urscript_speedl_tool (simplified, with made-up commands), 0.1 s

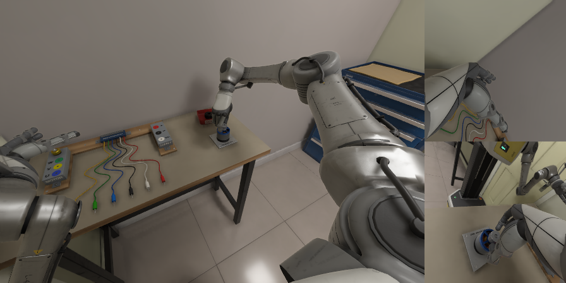R 48 438 590, 0 100 0, -39 0 -92, 22, tips 15 24 122, 17 78 123, 7 47 79, -11 44 70. L -408 271 337, 15 9 98, 98 -15 -14, 104, tips 9 10 133, 25 -112 135, 7 -113 135, -11 -113 131. Base. Head -27 41. Camera 509, 0 66 75, 100 0 0

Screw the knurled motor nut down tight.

right: speedl(in_tool([0.000, 0.001, -0.078, 0.00, 0.00, 0.00]), a=5)
right: rq_move(197)
right: set_thumb([-0.003, -0.020, 0.000])
right: set_index([0.000, 0.020, 0.010])
right: set_middle([0.000, 0.000, 0.000])
right: set_ring([0.000, 0.000, 0.000])
left: speedl(in_tool([0.000, 0.000, 0.000, 0.00, 0.00, 0.00]), a=5)
left: rq_move(0)
left: set_thumb([0.000, 0.000, 0.000])
left: set_index([0.000, 0.000, 0.000])
left: set_middle([0.000, 0.000, 0.000])
left: set_ring([0.000, 0.000, 0.000])
set_base([0.000, 0.000, 0.00])
set_head([0.00, 0.00])
